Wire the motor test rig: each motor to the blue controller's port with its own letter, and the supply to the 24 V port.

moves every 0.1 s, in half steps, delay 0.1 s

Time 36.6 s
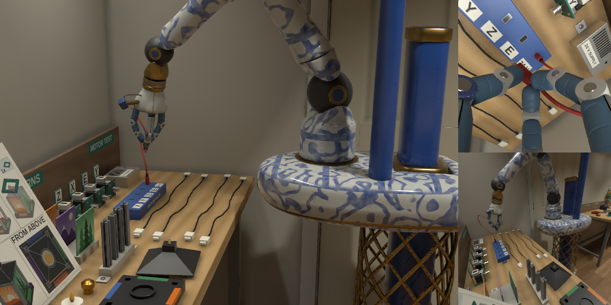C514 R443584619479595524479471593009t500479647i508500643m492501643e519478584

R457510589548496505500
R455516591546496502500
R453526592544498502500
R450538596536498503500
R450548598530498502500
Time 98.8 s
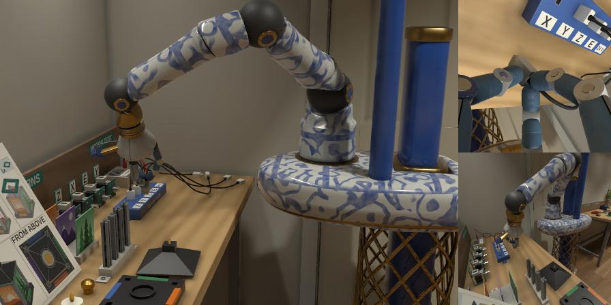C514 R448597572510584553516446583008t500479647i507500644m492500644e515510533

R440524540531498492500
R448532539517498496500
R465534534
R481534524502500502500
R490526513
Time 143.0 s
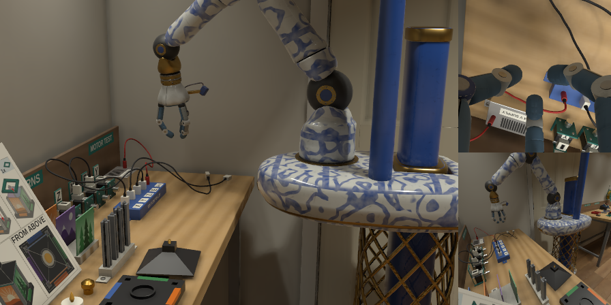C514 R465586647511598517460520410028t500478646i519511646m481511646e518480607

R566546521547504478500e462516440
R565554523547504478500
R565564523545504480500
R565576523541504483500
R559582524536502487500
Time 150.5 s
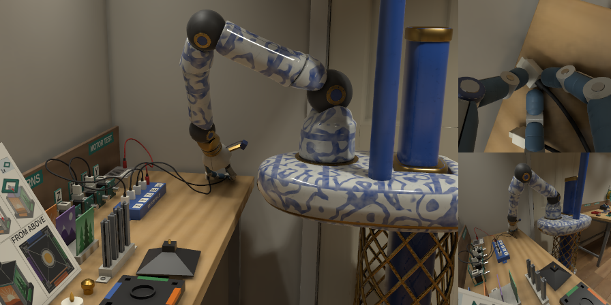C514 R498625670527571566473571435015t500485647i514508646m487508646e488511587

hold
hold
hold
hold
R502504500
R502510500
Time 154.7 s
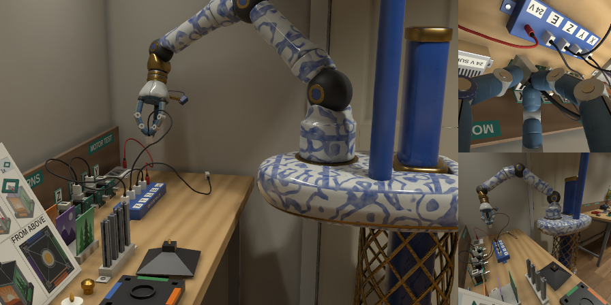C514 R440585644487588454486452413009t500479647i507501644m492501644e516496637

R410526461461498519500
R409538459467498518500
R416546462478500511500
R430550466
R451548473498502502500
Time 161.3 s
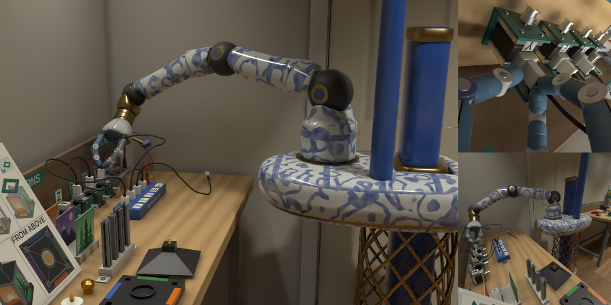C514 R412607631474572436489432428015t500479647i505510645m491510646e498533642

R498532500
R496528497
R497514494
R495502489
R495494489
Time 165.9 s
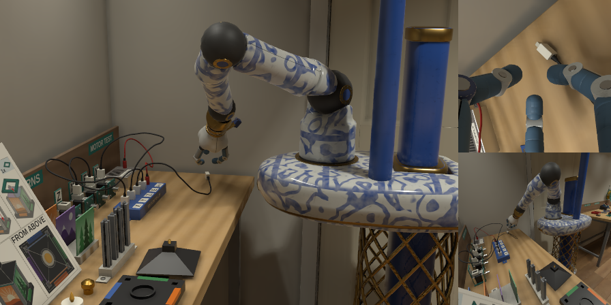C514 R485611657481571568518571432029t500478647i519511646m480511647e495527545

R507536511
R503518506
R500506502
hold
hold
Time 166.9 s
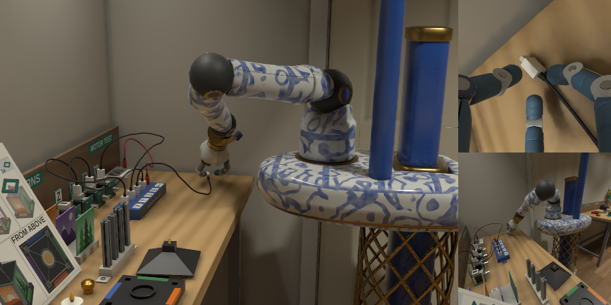C514 R485620663483571569517571431029t500478647i519511646m480511647e490536550

R497516510
R499514504
R500512502
R500512502
R500510500
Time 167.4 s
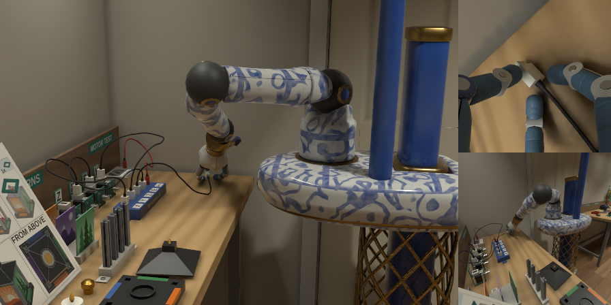C514 R485624665484571569517571431029t500478647i519511646m480511647e489539551

R500506500
hold
Ri500502501
Rm500503501
Rt500498500i491496501m510497501
Ri482492494m518492494
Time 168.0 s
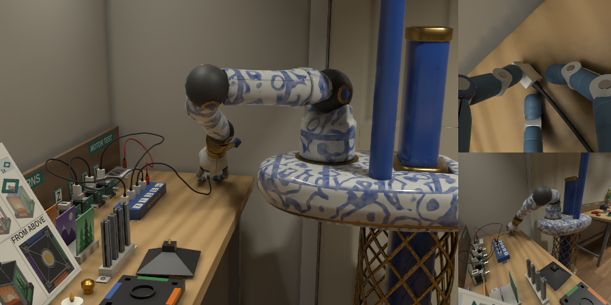C514 R485625665484571569517571431025t500477647i518509647m482508647e489541551

Rt500498500m516493494
Ri488495494m511495494
Ri491498496
Ri491499496m509499497
hold
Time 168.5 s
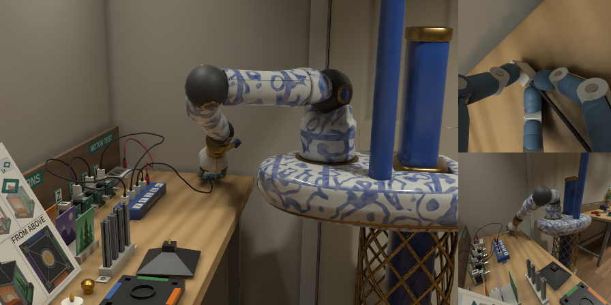C514 R485625665484571569517571431013t500475647i509503644m491503644e489541551

hold
hold
hold
R500494498
R500484498
R503472494
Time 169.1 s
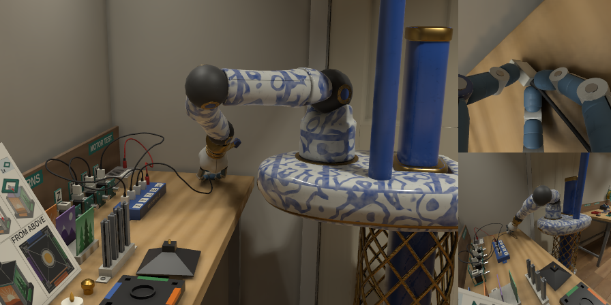C514 R485624664484571569517571431013t500476647i509503645m491503645e489539551

R506460489
R505444477500502502500
R501428464497504508500
R489418450491510519500
R476414440486518530500
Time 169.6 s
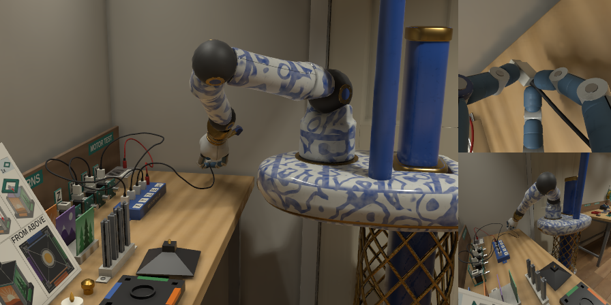C514 R485612659483571568514570430013t500476647i509503645m491503645e494524548

R471420433483522538500
R467426429480522542500
R466434425476524541500
R468444423474526541500
R468452423472528543500
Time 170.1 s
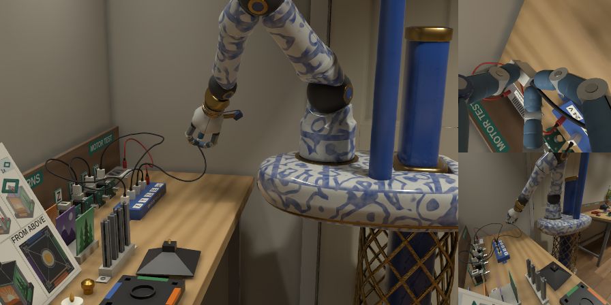C514 R477590639469575559474553419013t500476647i509503645m491503645e526484551

R464458422470528542500
R462464424466528542500
R462468424464530541500
R462474424462530539500
R462478424460528539500
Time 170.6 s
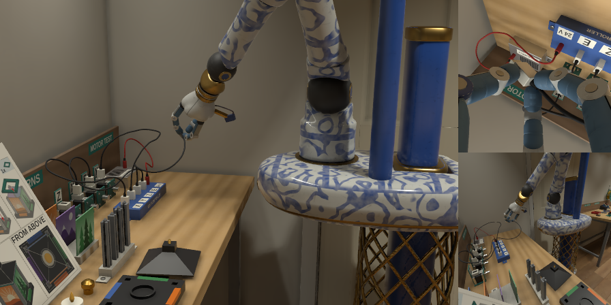C514 R467580617454576546439510422013t500476647i509503645m491503645e544475554

R460482426459528537500
R458486427457528534500
R451492431457528532500
R445496432455528530500
R436502435454526528500
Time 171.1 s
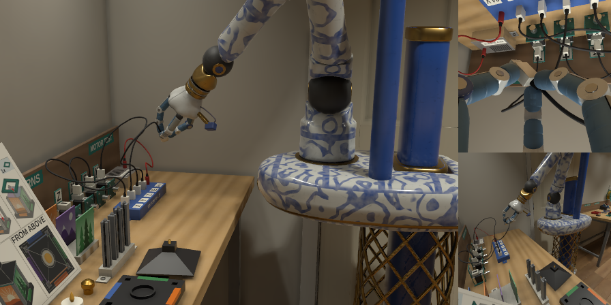C514 R457576599441574532425465444013t500476647i509503645m491503645e548474555

R428506437454524526500
R421512443455522522500
R417518444455522520500
R410524447455520518500
R406532451459518517500
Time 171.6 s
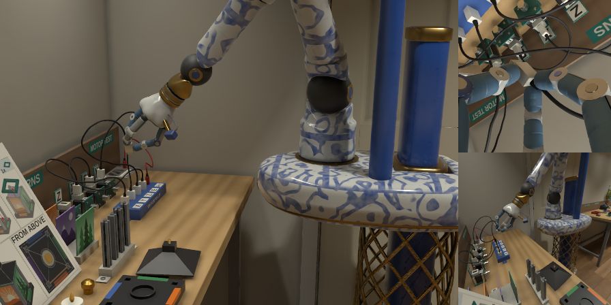C514 R437578582431570517428433484013t500476647i509503645m491503645e535476558

R401542458468512512500
R400552466479508507500
R412556480
R431554490496498501500
R452546499
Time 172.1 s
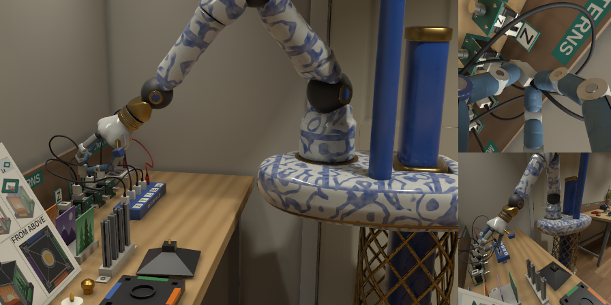C514 R409591570426567509434426510013t500476647i509503645m491503645e510491560

R467540505
R479530505
R489518505
R495508505
hold
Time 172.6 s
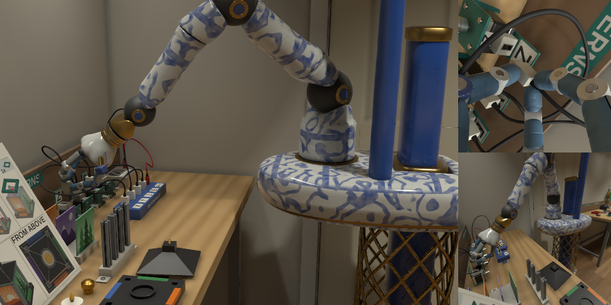C514 R402598571426567507434426510013t500476647i509503645m491503645e504497561

R500500500
hold
R500502500
R498506500500502502500
R496510497502504502500
R496512497
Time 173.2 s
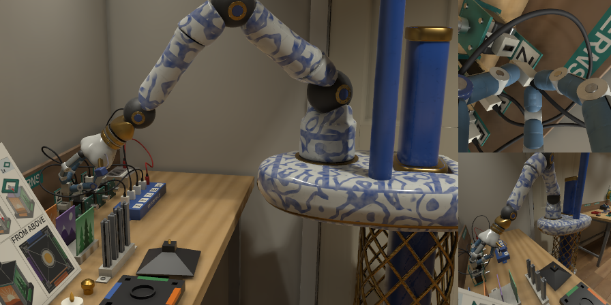C514 R402600571425566508435425510013t500476647i509503645m491503645e503499559

R496514497500504502500
R494514497500504502500
R494514497502504502500
R498510500
R500506500
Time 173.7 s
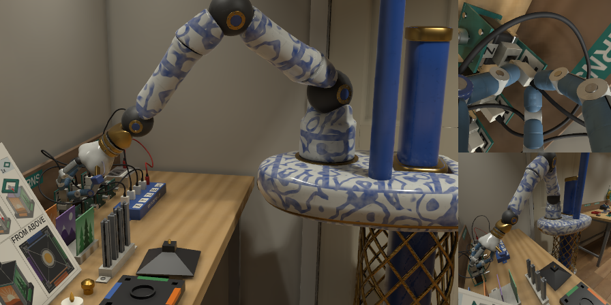C514 R401603570425565511436424511013t500476647i509503645m491503645e502502556

R502506500
R500506500
R500506500
R500506500
R500506500
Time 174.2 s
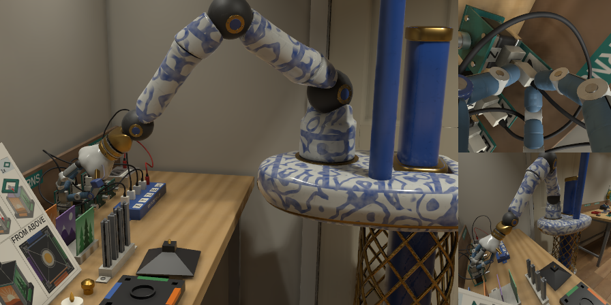C514 R401605570425565511436424511013t500476647i509504645m491504645e501504555

hold
hold
hold
hold
hold
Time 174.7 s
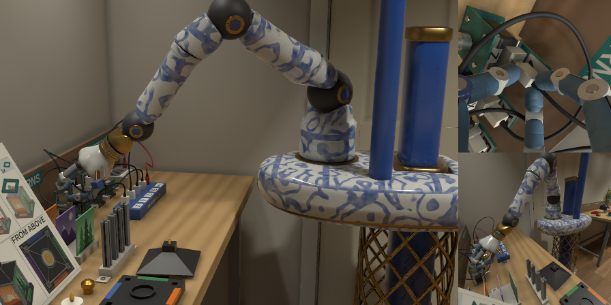C514 R401605570424565511436424511013t500476647i509504645m491504645e501504555

hold
R502510500498500498500
R504514501499500496500
R504518501499500494500
R504522499499500492500
R506526499499500492500i491495495m509494495
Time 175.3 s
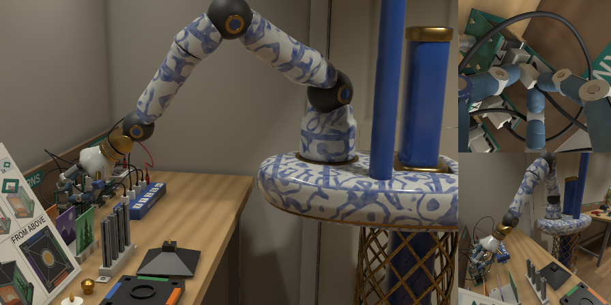C514 R401606570426566511435425512016t500476647i509507645m491507646e500504556

R506528501501500492500i491493495
R506528501
R506530501i490492495m508492496
hold
R502524502499500494500
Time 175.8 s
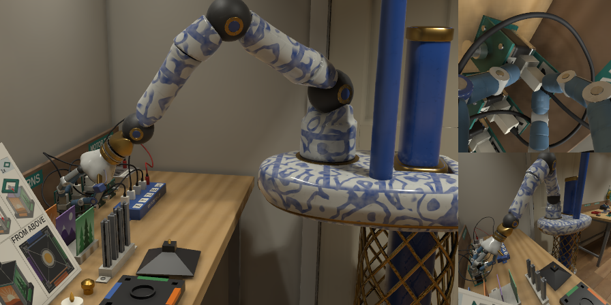C514 R402609570427567511434426512022t500475647i509513646m491513646e500505555

R498512502
R494498503
R492490503
R494486503
R496490501i490497496m508497497
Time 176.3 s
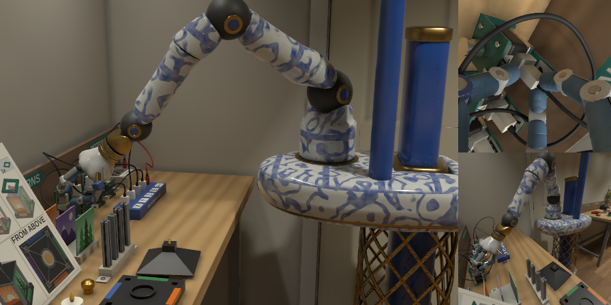C514 R401607570428569510432427512016t500475647i509507646m491507646e500504557

Ri491500496m507500497
Ri491502497m507502498
hold
Rt500504500i509507501m491506501
R502496500t500498500i516511501m483511500
R504494501t500492500i524515500m476515499
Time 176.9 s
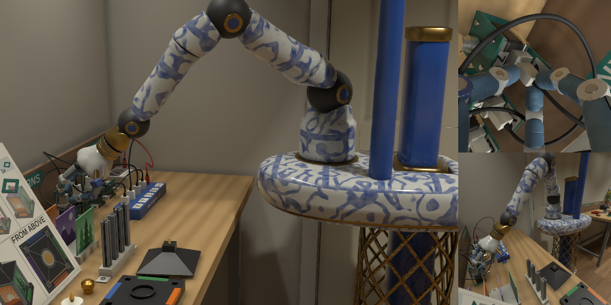C514 R401606570429570510432428512015t500476647i510505646m490505646e500503557

R506494499t500487500m482510500
R508490499i509505500m490505500
R512484498m497501501
R519474497
R531462496
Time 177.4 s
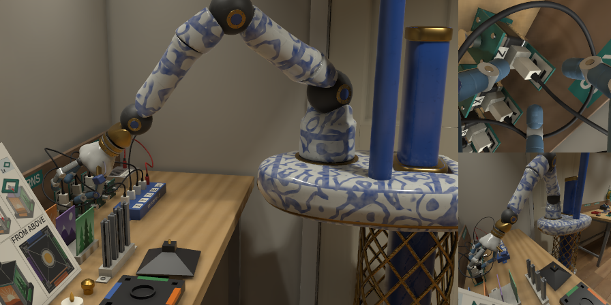C514 R403603570429569510432428512056t500465647i532519646m469518646e502501557

R543448494
R562438492
R576430492
R586432494
R592438495
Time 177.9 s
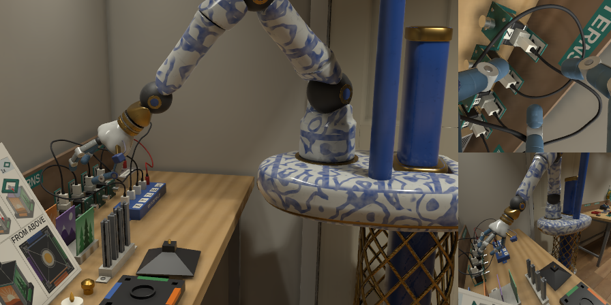C514 R419587568429569510432428512056t500464647i531518646m469518647e522484556

R596444495
R594448495502500500500
R582458493
R568470493
R545482494
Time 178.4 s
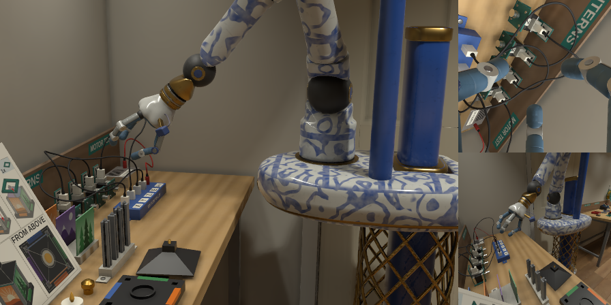C514 R443574566428569510432428512056t500464647i531518646m468518647e547473556

R529488496
R514494498
hold
hold
hold
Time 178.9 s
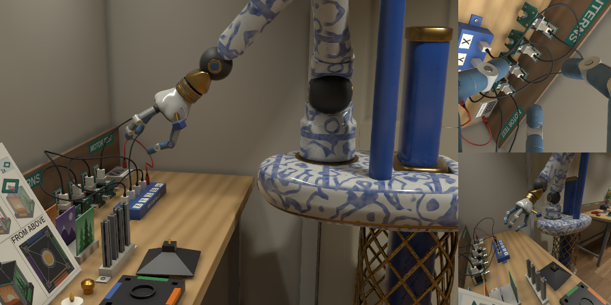C514 R449572566429569510432428512056t500464647i531518646m468518647e552473555

hold
hold
hold
hold
hold
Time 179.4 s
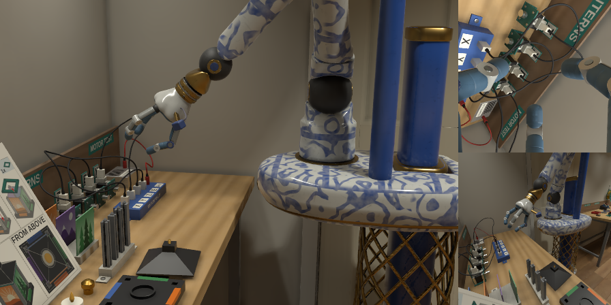C514 R449572566429569510432428512056t500464647i531518646m468518647e552473555

hold
hold
hold
hold
hold
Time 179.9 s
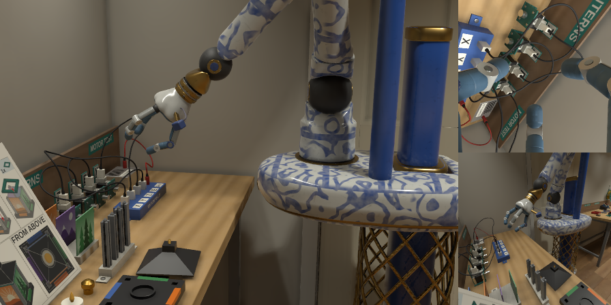C514 R449572566429569510432428512056t500464647i531518646m468518647e552473555

done
